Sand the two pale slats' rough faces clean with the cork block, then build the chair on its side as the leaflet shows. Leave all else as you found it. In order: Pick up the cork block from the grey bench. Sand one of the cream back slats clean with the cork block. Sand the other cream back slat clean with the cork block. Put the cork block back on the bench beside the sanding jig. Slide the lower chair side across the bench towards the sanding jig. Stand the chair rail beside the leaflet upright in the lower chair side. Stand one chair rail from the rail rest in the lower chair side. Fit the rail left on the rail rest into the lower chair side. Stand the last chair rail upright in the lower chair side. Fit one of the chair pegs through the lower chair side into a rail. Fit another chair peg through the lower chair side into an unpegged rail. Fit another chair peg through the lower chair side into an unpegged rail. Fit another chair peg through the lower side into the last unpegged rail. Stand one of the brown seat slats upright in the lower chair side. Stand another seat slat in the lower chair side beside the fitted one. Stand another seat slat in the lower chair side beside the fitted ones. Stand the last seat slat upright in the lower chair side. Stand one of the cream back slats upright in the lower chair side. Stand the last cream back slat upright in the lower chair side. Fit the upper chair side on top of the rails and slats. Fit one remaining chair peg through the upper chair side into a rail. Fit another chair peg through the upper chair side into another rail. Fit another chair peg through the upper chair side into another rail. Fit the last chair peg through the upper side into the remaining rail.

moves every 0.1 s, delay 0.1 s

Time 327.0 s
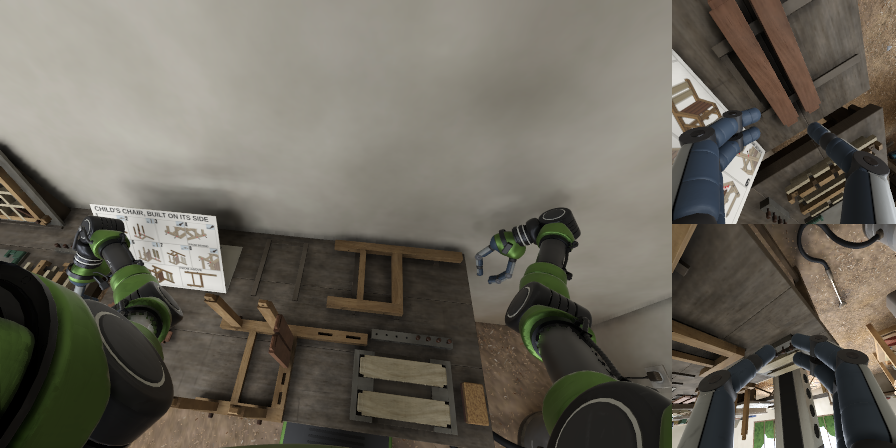C555 R618703343471585457577494436018t500482646i512517646m488517646e597632288 L330708325487598484441479422052t500535645i512466647m488466646e408641289 E508555

L525524469508478496500
L525524469508478496500
L524525468509477496500
L524525468509477496500
L524525468508478496500
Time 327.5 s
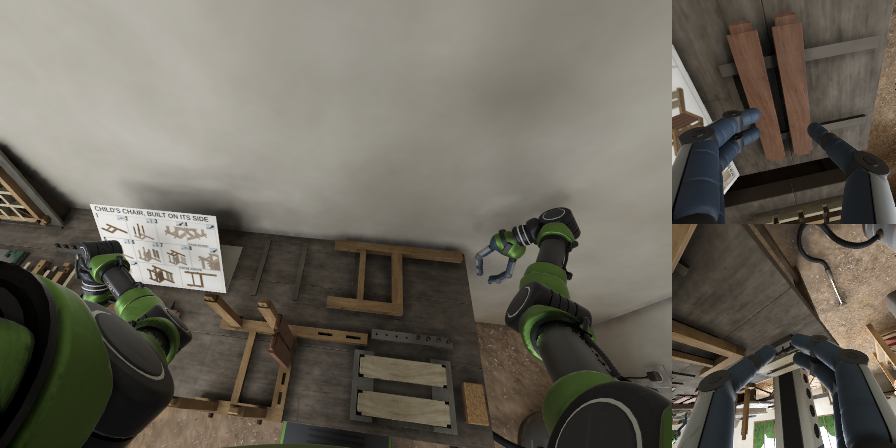C555 R617703343471585457577494436018t500482646i512517646m488517646e597632289 L340718313496600493470492405052t500535645i512466647m488466646e413648279 E508555

L524523471508479496500
L517516479505485497500
hold
hold
hold
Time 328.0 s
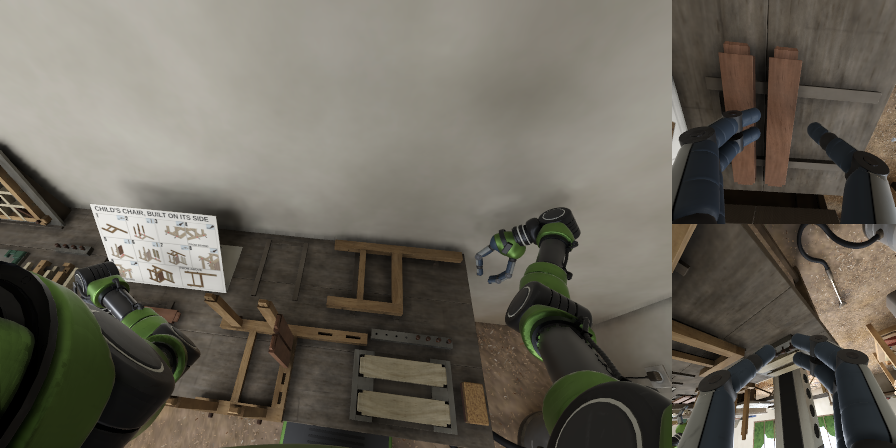C555 R617703343471585457577494436018t500482646i512517646m488517646e597632289 L347725306500600500489500401052t500535645i512466647m488466646e417651274 E508555

L500500499500500500500
hold
L500504499
L500513499
L500521499
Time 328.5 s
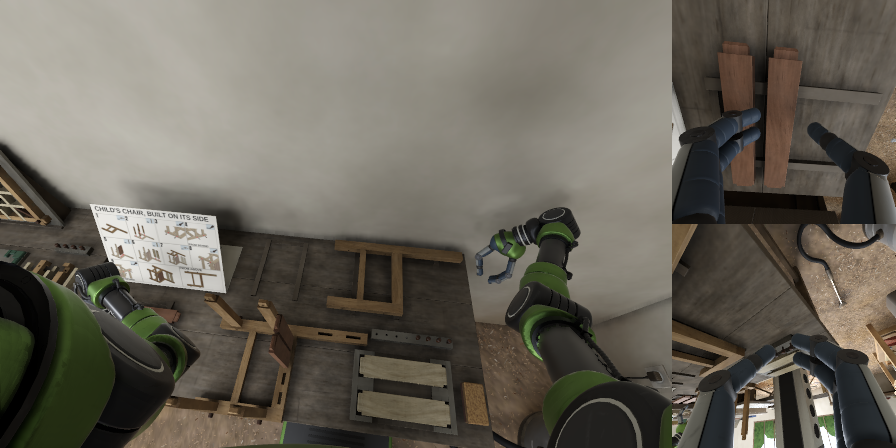C555 R617703343471585457577494436018t500482646i512517646m488517646e597632289 L347726306500600500489500401052t500535645i512466647m488466646e416650274 E508555

L500524499
L500521499
L500516498
L500511496
L500506494
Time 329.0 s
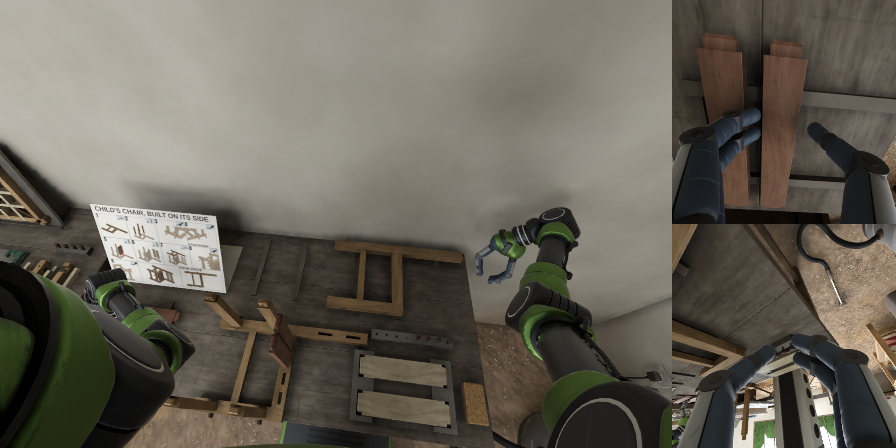C555 R618703343471585457577494436018t500482646i512517646m488517646e597632289 L347735305500600500489500401052t500535645i512466647m488466646e414649275 E508555

L500504495t500495500i500505500m500505500
L500505497i500501500m500505500
L500505499i500499500m500505500
L500504500t500496500i500498500m500505500
Lt500496500m500505500
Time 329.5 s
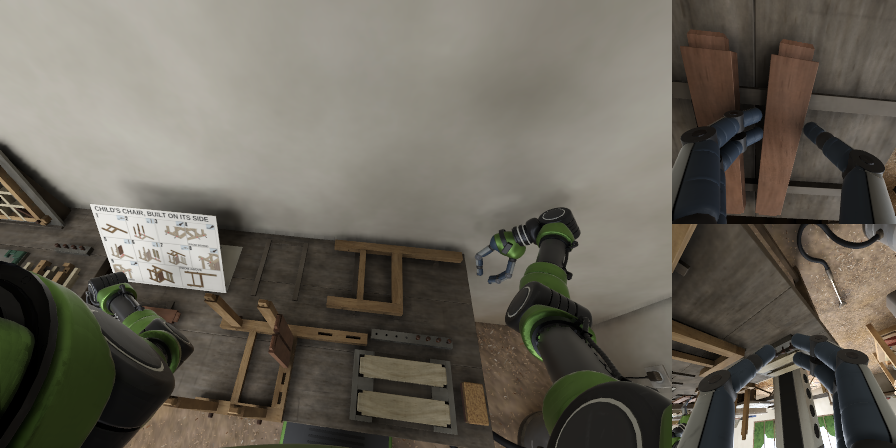C555 R617703343471585457577494436018t500482646i512517646m488517646e597632289 L347737304500600500489500401044t500530645i512467647m488471647e414649275 E508555

L500501499t500496500m500500501
Lt500495499i500505499m500504499
Lt500483495i500515497m500515496
Lt500473489i500523494m500524492
Lt500472488i500521494m500527491
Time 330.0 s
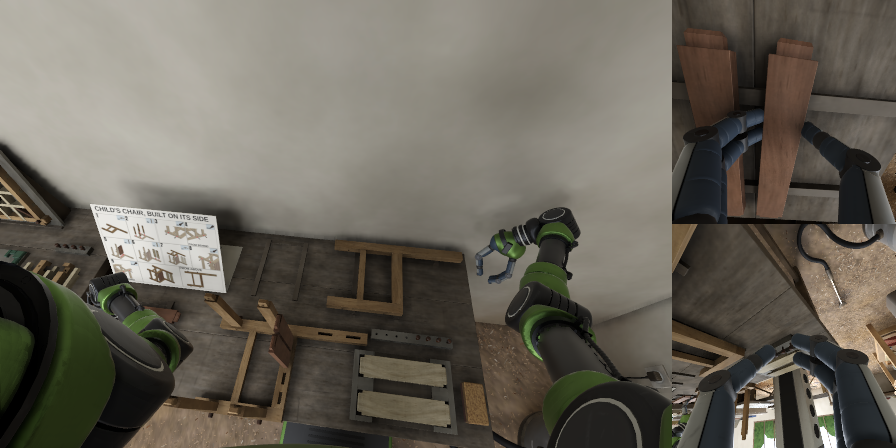C555 R617703343471585457577494436018t500482646i512517646m488517646e597632289 L347738304500600500489500401036t500525644i512472646m488472647e413649275 E508555

Lt500471487i500522493m500529490
hold
L500498499t500472488
L500494499
L500488499
L501482499
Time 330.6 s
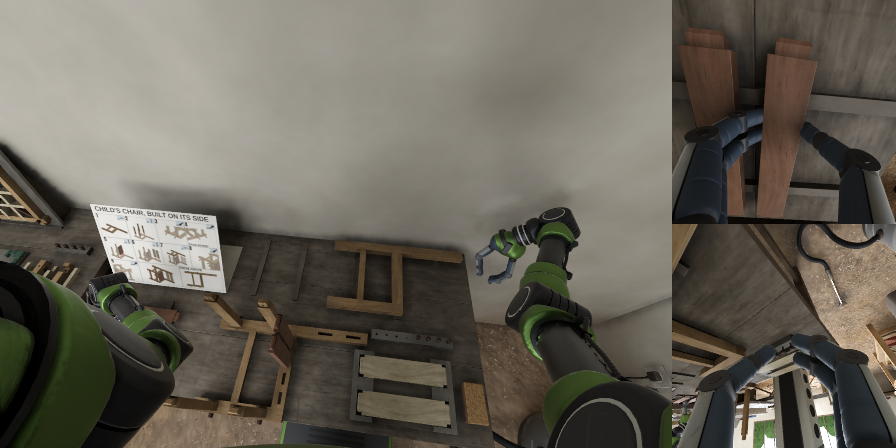C555 R618703343471585457577494436018t500482646i512517646m488517646e597632289 L347737304500600500489500401036t500525644i512472646m488472647e414649275 E508555

L501482499
L501488499
hold
hold
hold
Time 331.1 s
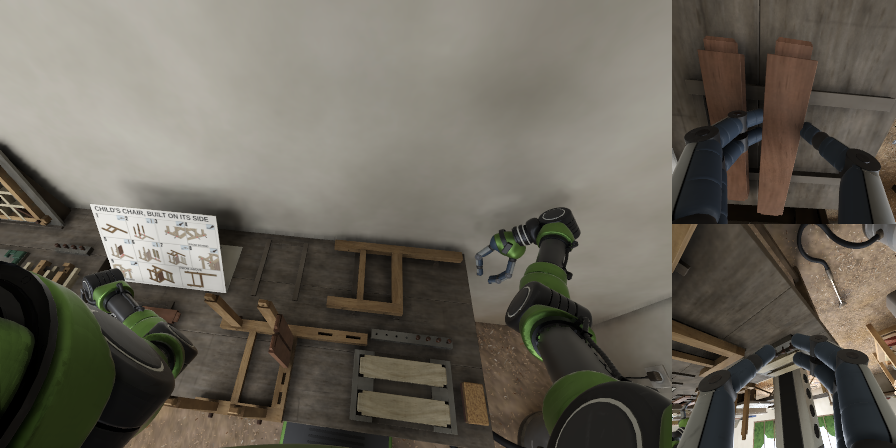C555 R617703343471585457577494436018t500482646i512517646m488517646e597632289 L347732304500600500489500401036t500525644i512472646m488472647e416650274 E508555

L488484501502500502500
L476469502503499504500
L463457504505499507500
L458456504507498509500
L456456505508498511500
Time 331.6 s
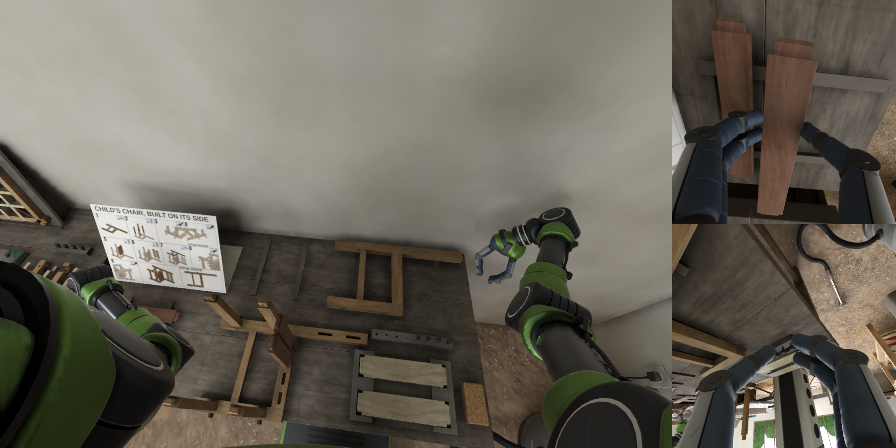C555 R618703343471585457577494436018t500482646i512517646m488517646e597632289 L336720306494600505490504401036t500525644i512472646m488472647e413649274 E508555

L457458504508498512500
L470469503
L484484500503499505500
L495494500
hold
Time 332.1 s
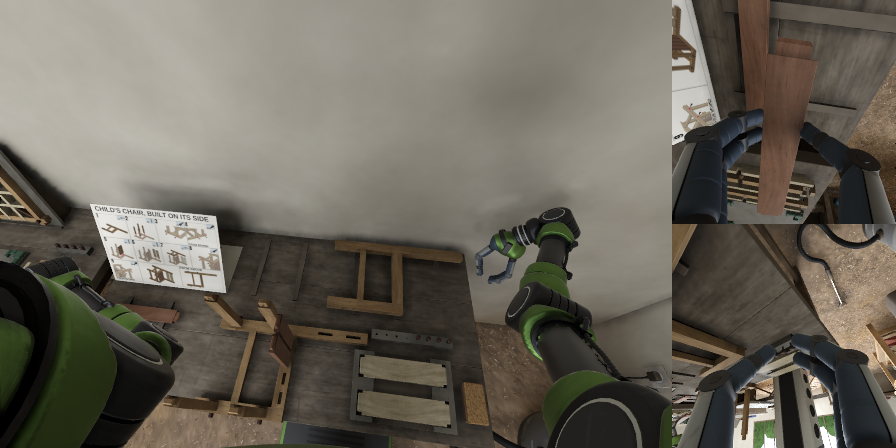C555 R618703343471585457577494436018t500482646i512517646m488517646e597632289 L325709307483598512491510401036t500525644i512472646m488472647e410647274 E508555

hold
hold
B498499500
B492497500
B483493500
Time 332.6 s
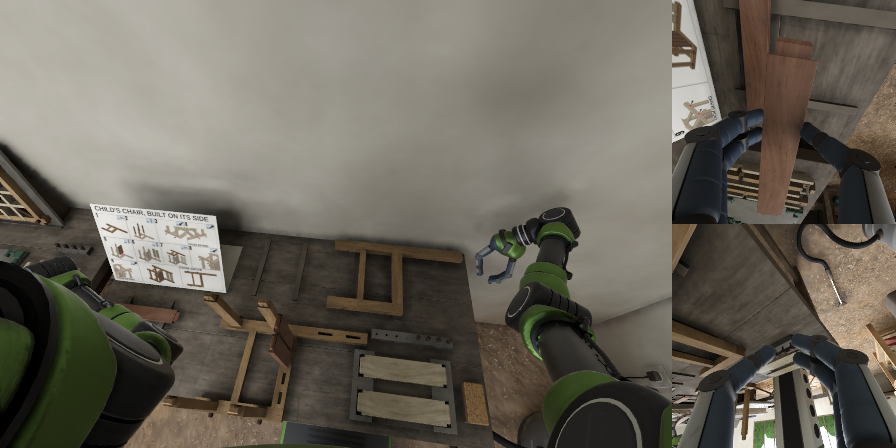C556 R618703342471585457577494436018t500482646i512517646m488517646e597632288 L324709307483598512491510401036t500525644i512472646m488472647e410647273 E508555

B474489500
B466486500
B458483500
B451480500
B446478500
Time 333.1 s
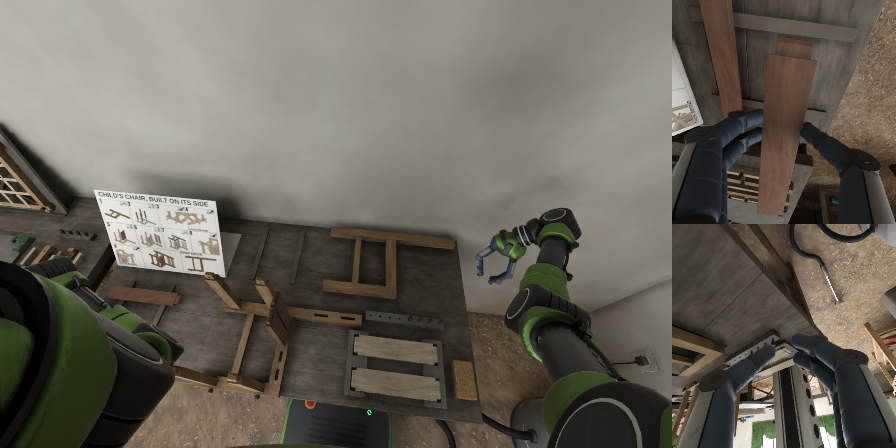C555 R618703342471585457577494436018t500482646i512517646m488517646e597633288 L324709307483598512491510401036t500525644i512472646m488472647e410648273 E508555

Lt500473489m500530489 B441476500
B437474500
B435473501
B434473501
B434473500
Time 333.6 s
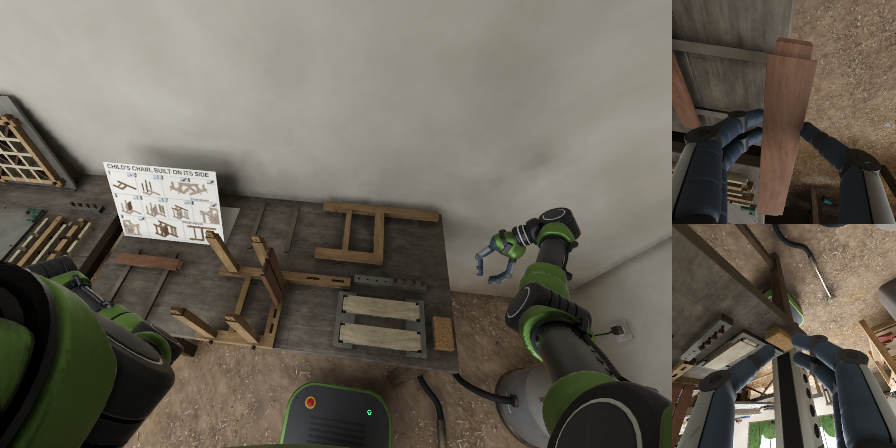C555 R618703343471585457577494436018t500482646i512517646m488517646e597632289 L324709307483598512491510401036t500525644i512472646m488472647e410648274 E508555

B436474500
B439475500
B442476500
L500500500 B447478500
B454481500
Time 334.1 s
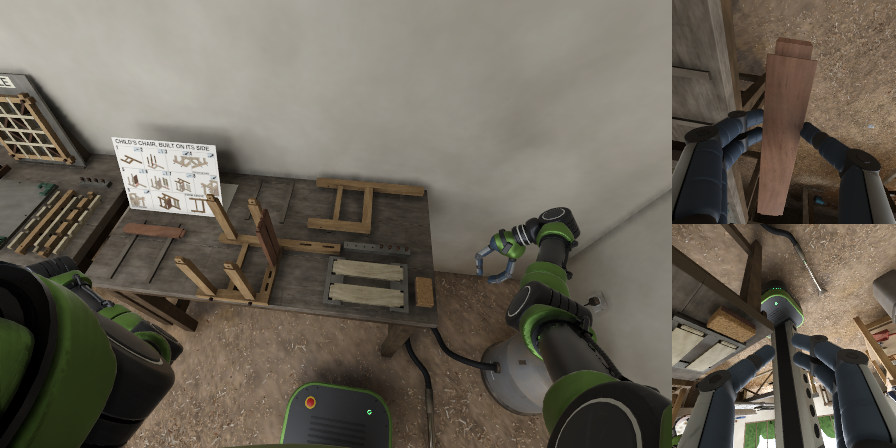C555 R617703344471586457577494436018t500482646i512517646m488517646e596632292 L324709308483598512491511401036t500525644i512472646m488472647e409647277 E508555

B461484500
B468487500
B477491500
B486495500
hold
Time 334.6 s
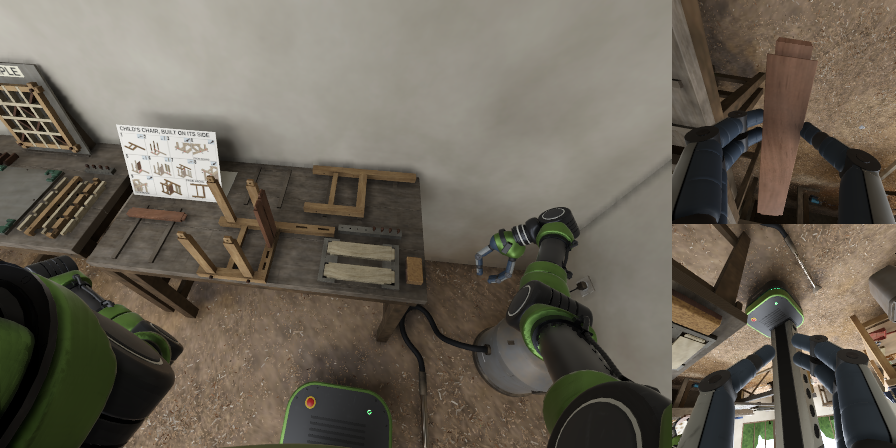C555 R617703344471586457577494436018t500482646i512517646m488517646e597632291 L324709308483598512491511401036t500525644i512472646m488472647e409648276 E508555

hold
hold
hold
hold
hold
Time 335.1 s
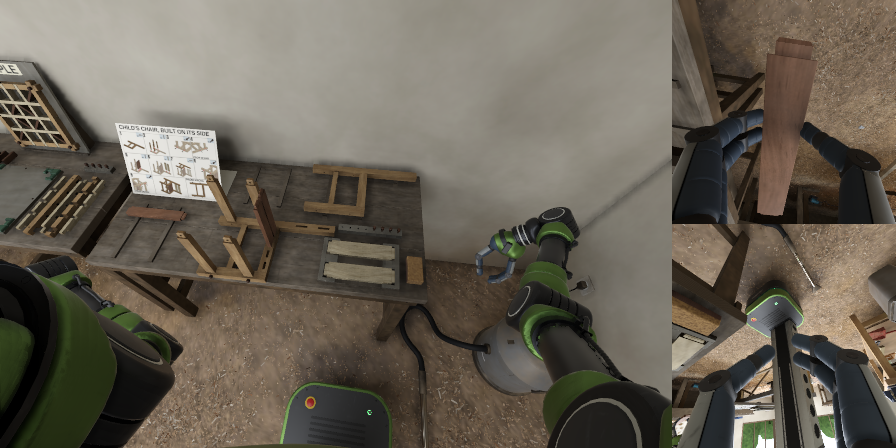C555 R618703343471585457577494436018t500482646i512517646m488517646e597632288 L324709307483598512491510401036t500525644i512472646m488472647e410647273 E508555

hold
hold
hold
L501498502499501500500
L504494515494505501500
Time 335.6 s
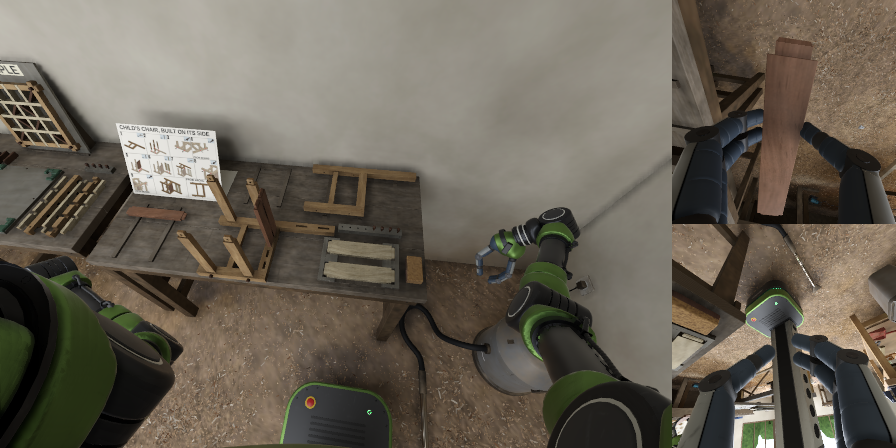C555 R618703343471585457577494436018t500482646i512517646m488517646e597632289 L324709307483598512491510401036t500525644i512472646m488472647e410647274 E508555

L508488530488510503500
L511483543484513505500
L514480548482514506500
L516477550482514507500
L518476550482515508500
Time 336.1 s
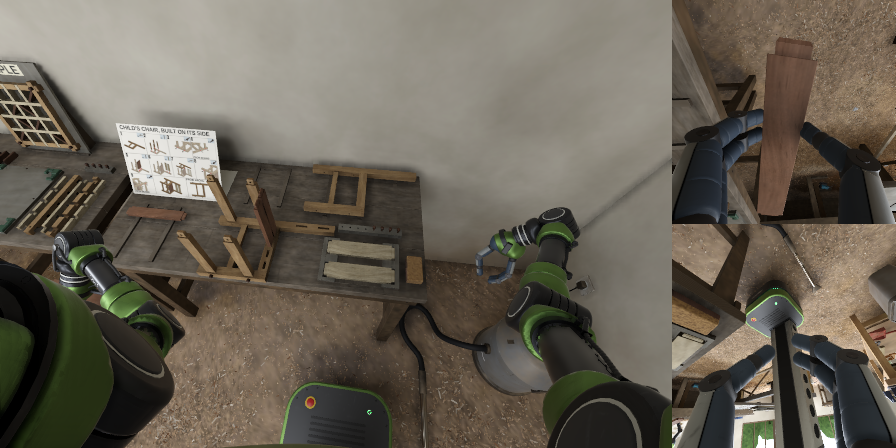C555 R618703343471585457577494436018t500482646i512517646m488517646e597632289 L328703324477597494474488404036t500525644i512472646m488472647e409643286 E508555

L520474549483515509500
L521473549484515510500
L523472548485515511500
L525473546486515512500
L525473545487516513500
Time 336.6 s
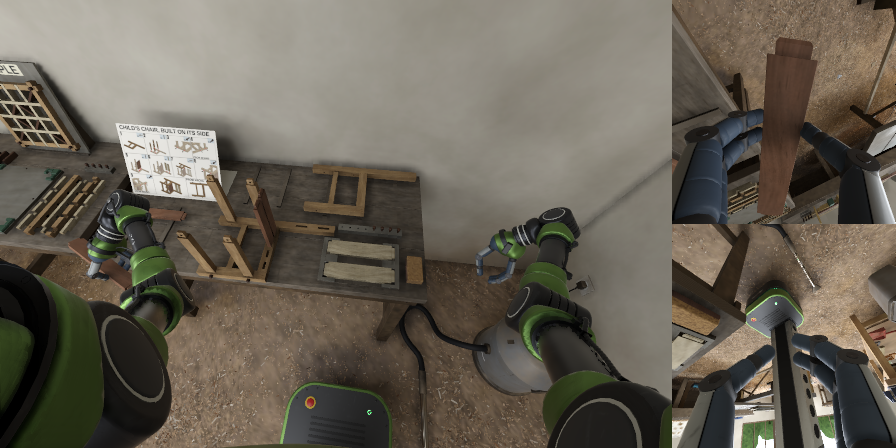C555 R618703343471585457577494436018t500482646i512517646m488517646e597632288 L338691346458588477457458420036t500525644i512472646m488472647e415638300 E508555

L525473543488516514500
L526473541489516514500
L527475538490517514500
L527476537491517514500
L526477535491518514500
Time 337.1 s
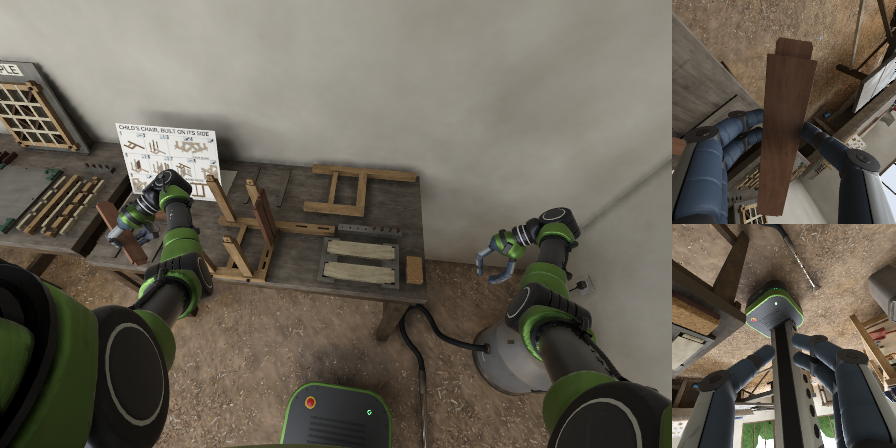C555 R617703343471585457577494436018t500482646i512517646m488517646e597632288 L348680364436573477450437440036t500525644i512472646m488472647e424636307 E508555

L526478533492518514500
L527480531492518514500
L528481529492519514500
L529482528492519513500
L530482526491519512500t500474490i500523493m500530488
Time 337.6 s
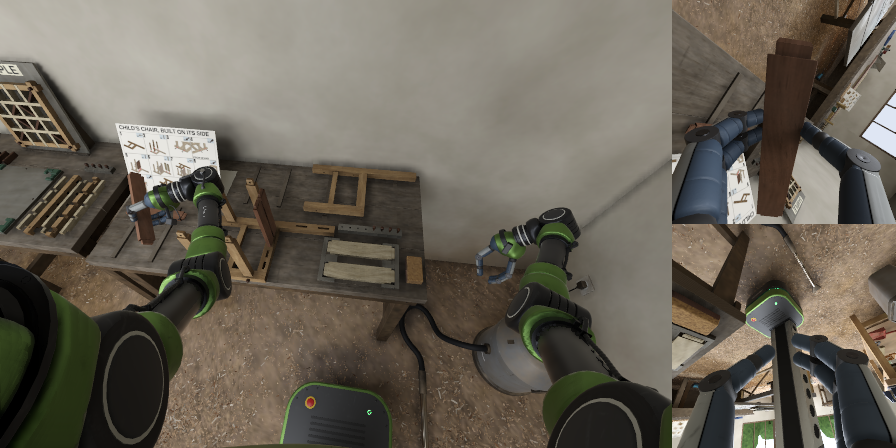C555 R617703343471585457577494436018t500482646i512517646m488517646e597632288 L358672376420558487451423460036t500525644i512472646m488472647e433638307 E508555

L532482524490519512500
L535482522490519512500
L538481522489519511500
L541480520488518510500
L545478519486518510500
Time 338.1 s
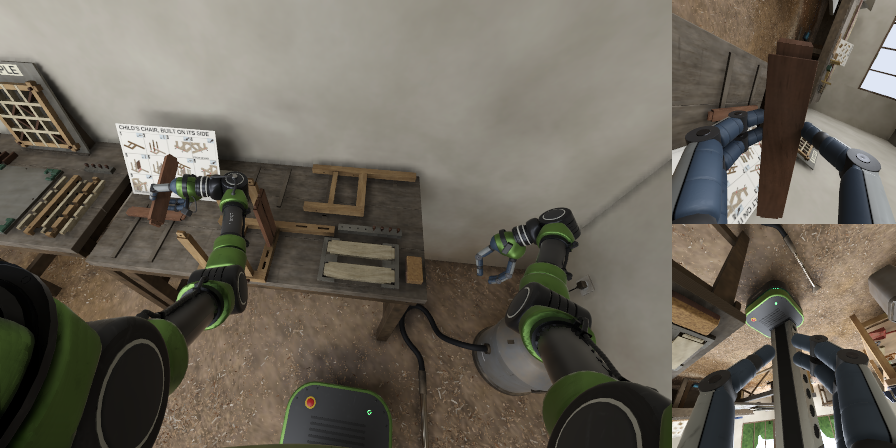C555 R617703343471585457577494436018t500482646i512517646m488517646e597632288 L373664387410543503457411487036t500525644i512473646m488472646e441643303 E508555

L549476517485516510500
L554475516483515509500
L558474515482513508500
L561476514481511507500
L563478512481509506500
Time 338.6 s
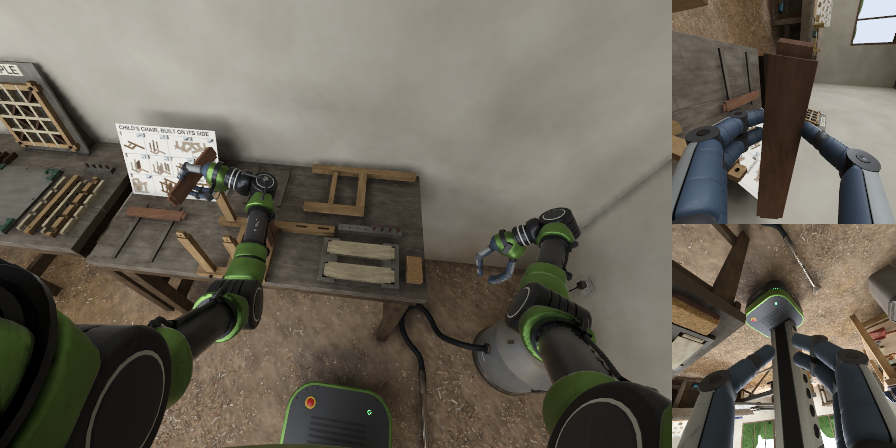C555 R617703343471585457577494436018t500482646i512517646m488517646e597632288 L396654395407534512468407518036t500525644i512473646m488472646e450646298 E508555

L564481511480507505500
L565486509479506504500
L564491508477505504500
L562498505477504503500
L557503502477503503500
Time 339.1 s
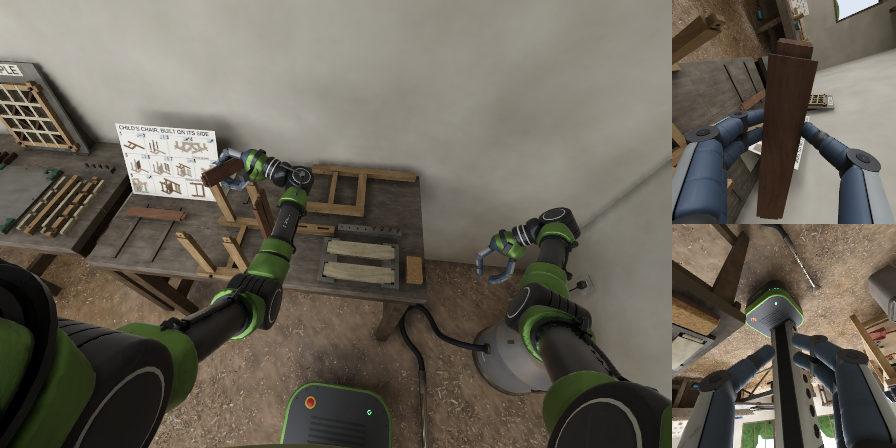C555 R617703343471585457577494436018t500482646i512517646m488517646e596632288 L423649400406532510477416549036t500525644i512473646m488472646e459644301 E508555

L551509498477503503500
L545514495476503504500
L539520492476503505500
L532524489477502506500
L525529486477502507500
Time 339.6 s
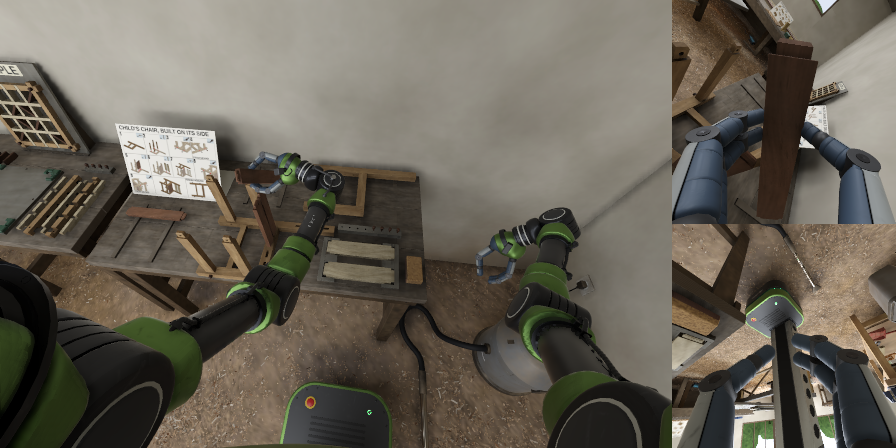C555 R617703343471585457577494436018t500482646i512517646m488517646e596632288 L444656397404527502485440578036t500525644i512473646m488472646e467641302 E508555

L518533483478503508500
L511538479478504509500
L504540476479504510500
L498542474480505511500
L493544472480505512500
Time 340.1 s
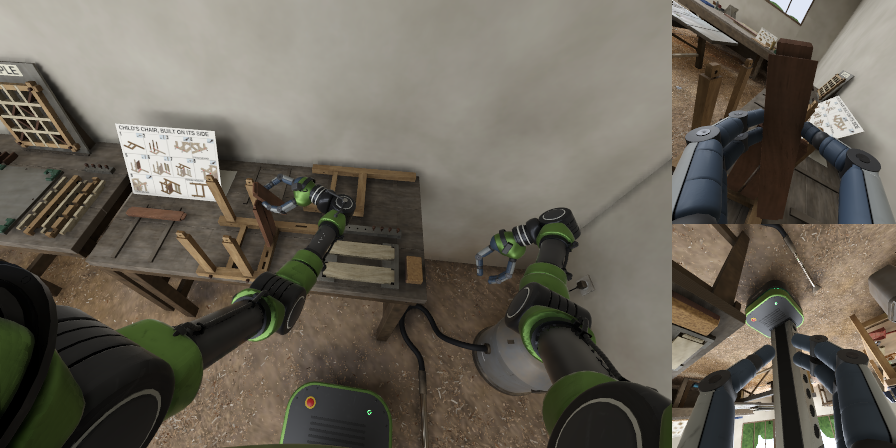C555 R617703343471585457577494436018t500482646i512517646m488517646e596632288 L448671390401514501496463593036t500525644i512473646m488472646e469644297 E508555

L489545469481506512500
L486545468482507512500
L480541472485507511500
L477534478488505509500
L481521487493503505500
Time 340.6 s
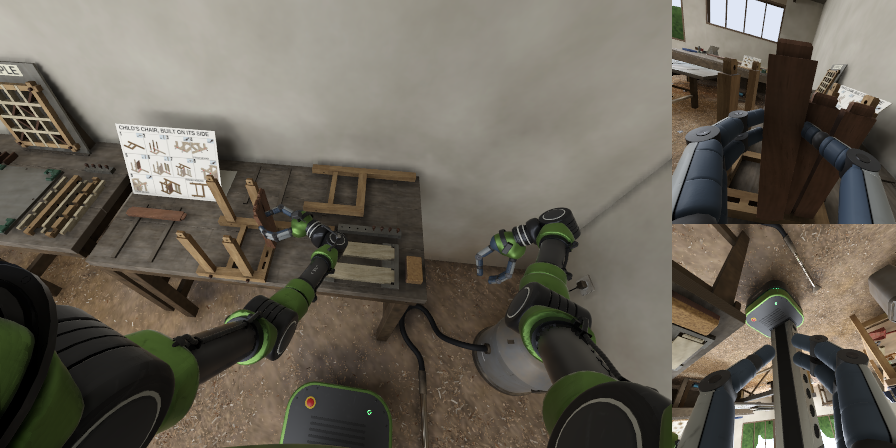C555 R617703343471585457577494436018t500482646i512517646m488517646e596632288 L442689378400498509509488599036t500525644i512473646m488473646e464650287 E508555

L489510494
R499499499
hold
hold
hold
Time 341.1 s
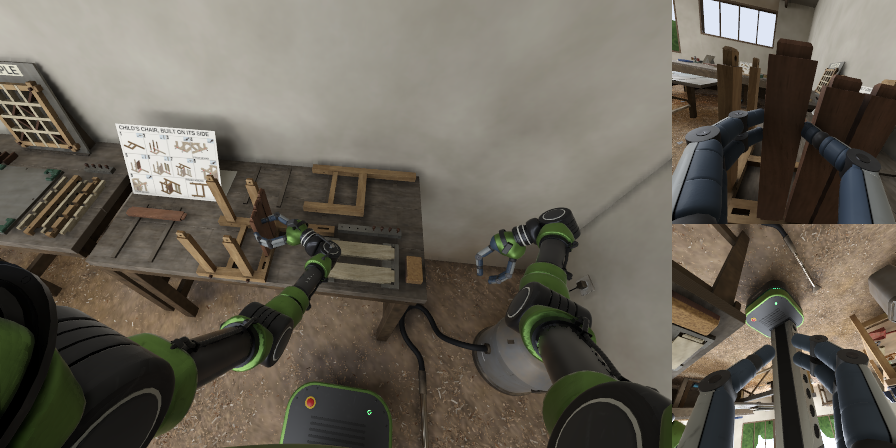C555 R617703343471585457577494436018t500482646i512517646m488517646e596632288 L439691377401497510510491599036t500525644i512473646m488473646e463651285 E508555

hold
L498499498
hold
L498499499
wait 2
L499501499500501502500
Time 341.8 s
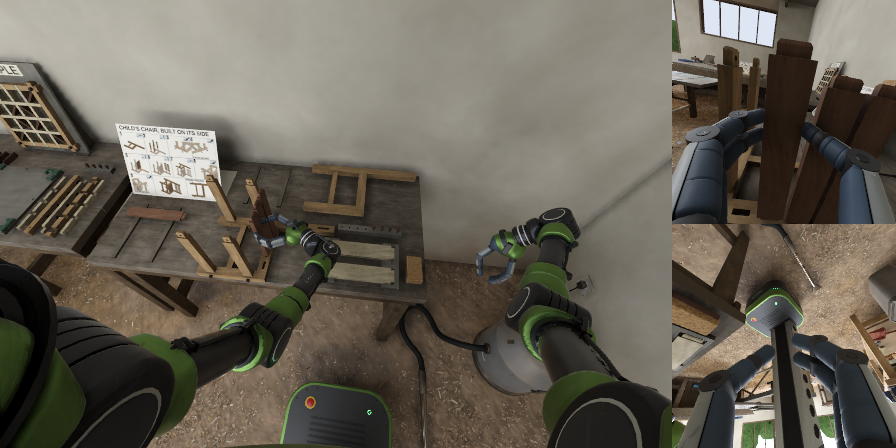C555 R617703343471585457577494436018t500482646i512517646m488517646e596632288 L439691377401497510510491599036t500525644i512473646m488473646e462651285 E508555

L499502498500501504500
L499502498500501504500
hold
hold
hold
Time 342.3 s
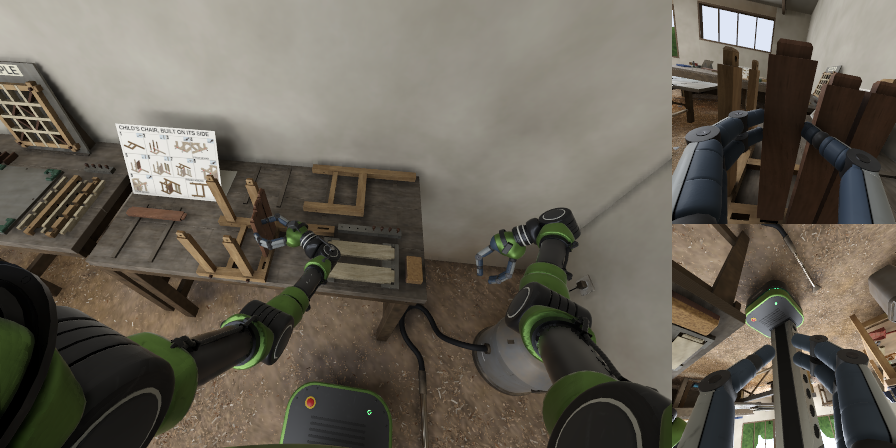C555 R617703343471585457577494436018t500482646i512517646m488517646e596632288 L439692377401493511512492599036t500525644i512473646m488473646e463651286 E508555

hold
L498500499
L497501499
L497503499
L497504499
L498505499
L498505499
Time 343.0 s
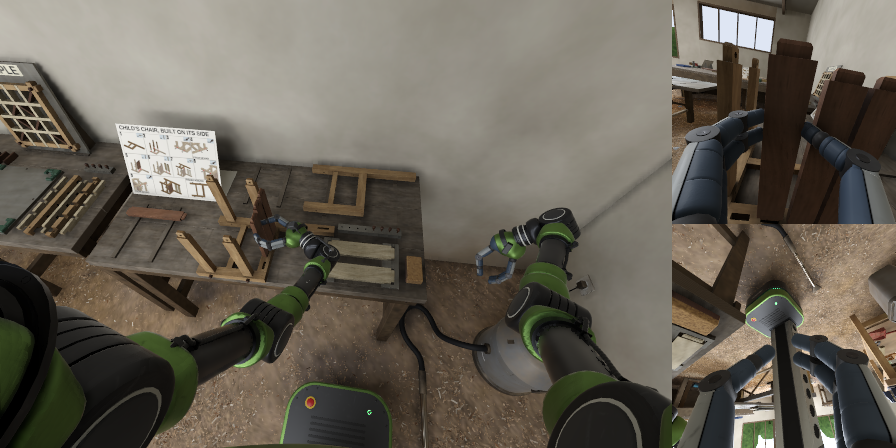C555 R617703343471585457577494436018t500482646i512517646m488517646e596632288 L438693377401493511512492599036t500525644i512473646m488473646e463650287 E508555

L498506499
L498507499
L499507499
L499506499
hold
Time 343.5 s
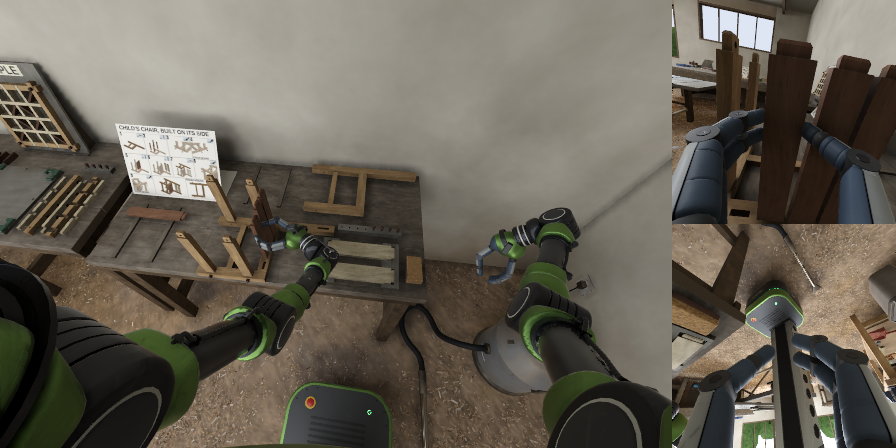C555 R617703343471585457577494436018t500482646i512517646m488517646e596632288 L438696377401493511512491599036t500526644i512473646m488473646e465648291 E508555

L498499498
hold
hold
hold
hold
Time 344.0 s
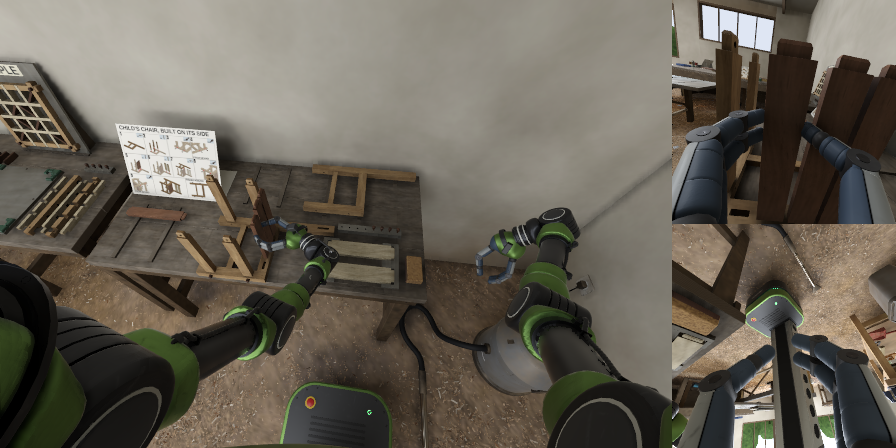C555 R617703343471585457577494436018t500482646i512517646m488517646e596632288 L438696377401493511512492599036t500526644i512473646m488473646e464649290 E508555

hold
L499499498t500483495i500513496m500518494
L499499497t500497499i500502499m500503499
Lt500501500i500499500m500499500
Lt500502500i500498500m500498500
Lt500503500i500497500m500497500
Lt500505500i500495500m500495500
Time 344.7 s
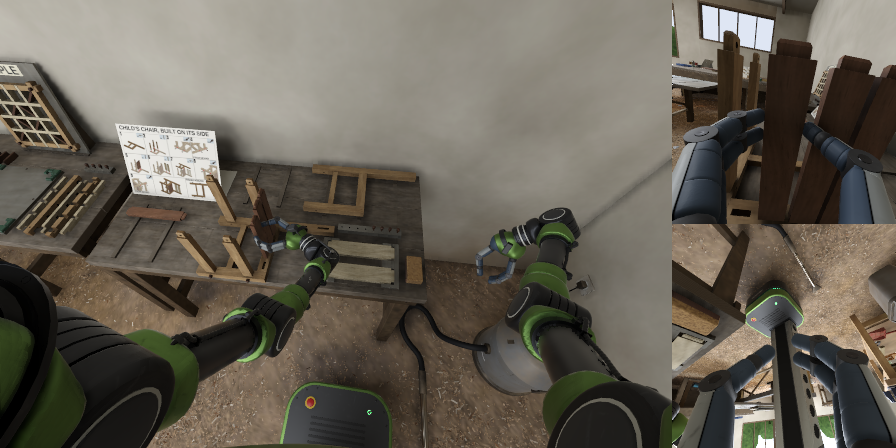C555 R617703343471585457577494436018t500482646i512517646m488517646e596632288 L438696377401493511512492599041t500529645i512471646m488471646e464649289 E508555

Lt500506500
Li500497501
hold
L500499499t500501501
L510499497500499500500t500501501
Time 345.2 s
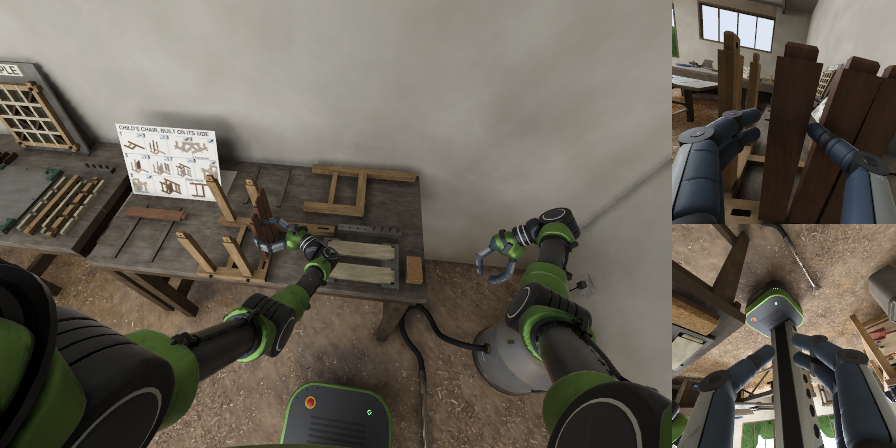C555 R617703343471585457577494436018t500482646i512517646m488517646e596632288 L438696377401493511512492599051t500535645i512466647m488466646e464649289 E508555

L522498494501498500500
L524488488504492499500
L519477481507486498500
L511468477509481496500
L506464476511479496500
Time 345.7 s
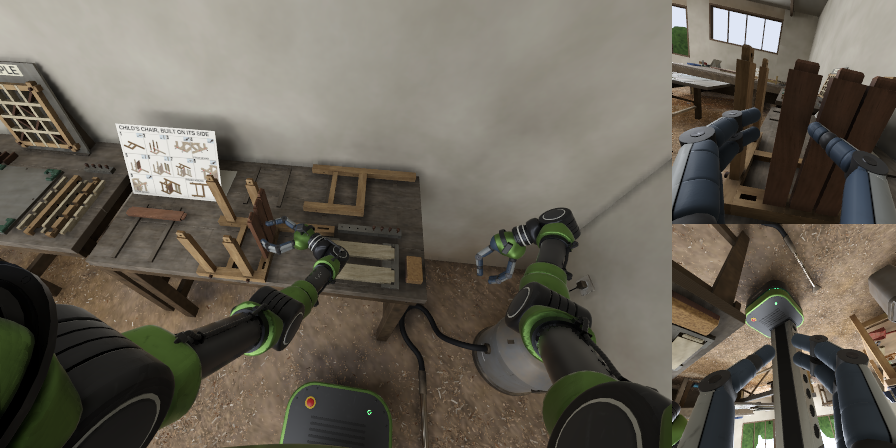C555 R617703343471585457577494436018t500482646i512517646m488517646e596632288 L446692372400494501501487599052t500535646i512466647m488466646e469647292 E508555

L500462478512479497500
L494461482514480499500
L487461487515482500500
L481461492517483501500
L474462496518483501500
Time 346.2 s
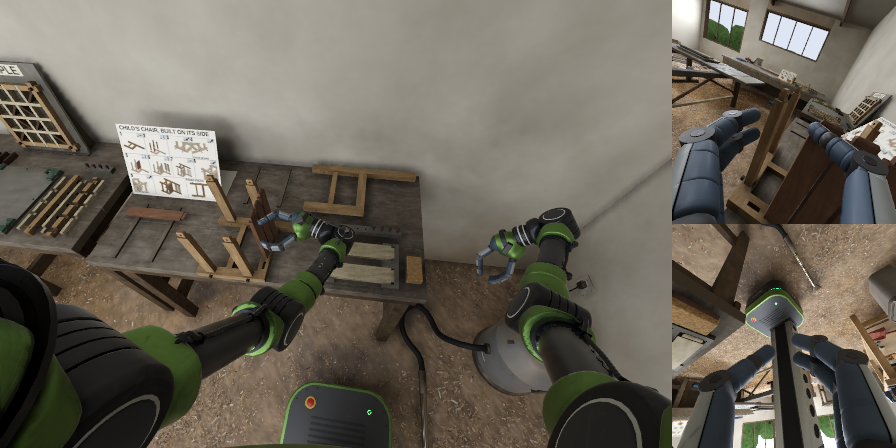C555 R617703343471585457577494436018t500482646i512517646m488517646e596632288 L445676364404500472473468591052t500535646i512466647m488466646e467647293 E508555

L467463499518484501500
L461465501518484501500
L456468502518484500500
L451472503518484498500
L448476503517484497500
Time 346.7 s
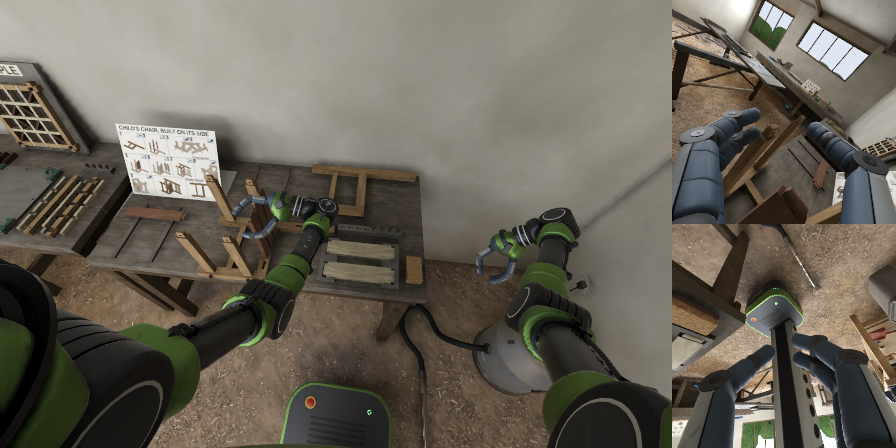C555 R617703343471585457577494436018t500482646i512517646m488517646e596632288 L431661364413510451454446571052t500535646i512466647m488466646e461645299 E508555

L445480502517485495500
L443483501516485493500
L442487499517485491500
L442491498517486491500
L443495496517487490500
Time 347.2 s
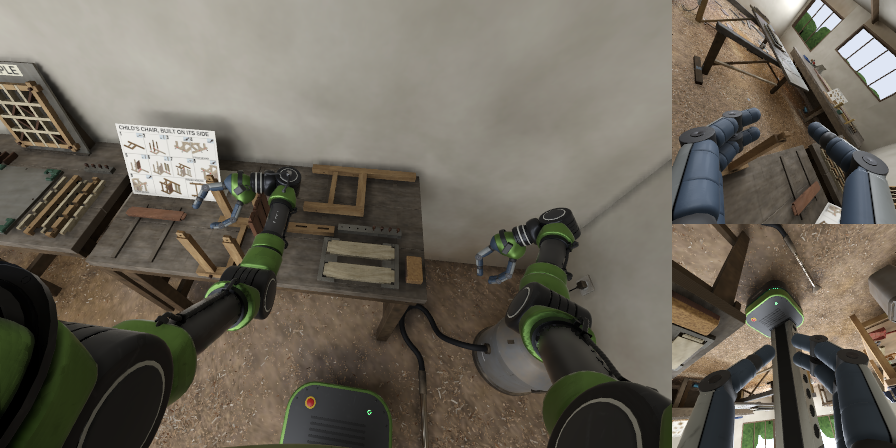C555 R617703343471585457577494436018t500482646i512517646m488517646e596632288 L408654364428532438435437543052t500535646i512466647m488466646e451641306 E508555

L443499495517487490500
L444502493517488490500
L444505491518488491500
L445508489519488492500
L445511487519487492500
